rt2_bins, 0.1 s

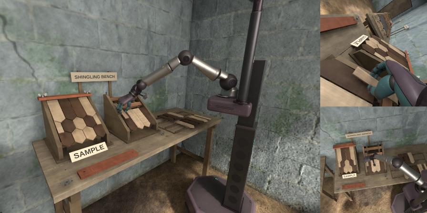R 652 441 945, 38 -7 -92, 18 98 0, 23, tips 15 29 124, 24 67 125, 7 66 125, -10 43 56, -22 42 51. Base. Camera -170 1168 1264, 55 -80 -25, -82 -57 4

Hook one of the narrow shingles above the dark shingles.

0 128 128 128 128 128 128 200 127 124 129 128 131 129 128 130 129 128 128 128 128 128 128 128 128 128
